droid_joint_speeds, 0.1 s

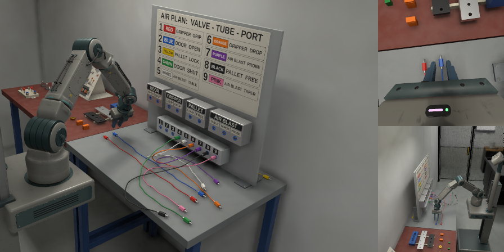R joints -31 46 -13 96 61 42 -111, 571 318 917, 3 50 -87, 100 -7 -1, 26. Torso joints 573. Base. Camera -425 -1118 1686, 67 62 -40, 70 -71 8

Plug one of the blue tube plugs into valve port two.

[-0.03, 0.08, 0.03, -0.05, 0.00, -0.04, 0.02, 0.77, 0.000, 0.000, 0.000, 0.00]
